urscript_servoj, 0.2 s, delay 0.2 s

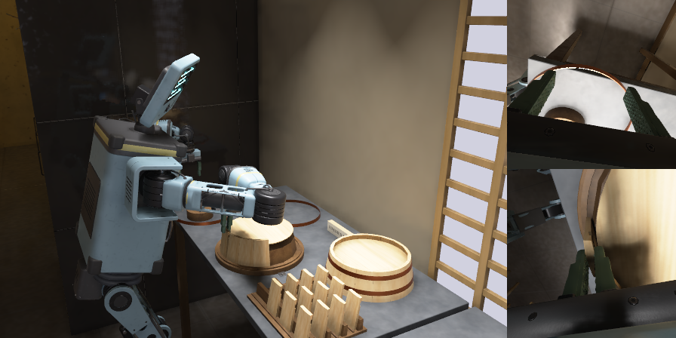R joints 97 39 -89 132 89 -90 5, 293 -130 127, -13 0 -99, 99 -3 -13, 10. L joints 104 88 -94 108 -91 84 -68, 372 500 131, 0 -2 -100, 100 2 0, 88. Torso joints 483. Base. Camera -301 -1572 884, 42 85 -32, 89 -45 -1
servoj([1.6950, 0.6827, -1.5611, 2.3091, 1.5572, -1.5784, 0.0826]) # right
rq_move(233) # right
servoj([1.8165, 1.5293, -1.6492, 1.8877, -1.5879, 1.4680, -1.1937]) # left
rq_move(51) # left
set_torso([0.483])
set_base([0.000, 0.000, 0.0000])

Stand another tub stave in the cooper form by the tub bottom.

servoj([1.6740, 0.6847, -1.5656, 2.2635, 1.5646, -1.5665, 0.0344]) # right
rq_move(255) # right
